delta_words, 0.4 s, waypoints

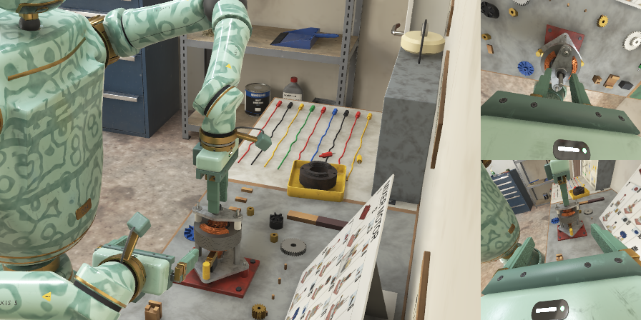R -120 612 855, 26 30 92, 96 0 -27, 110. L -30 649 1071, 0 100 0, -30 0 -95, 36. Base. Camera 823, 1 46 89, 100 -2 0

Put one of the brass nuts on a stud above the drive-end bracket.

R right 0 L right 3 up 47 away 9 tipaway 0 close 8 B500500500
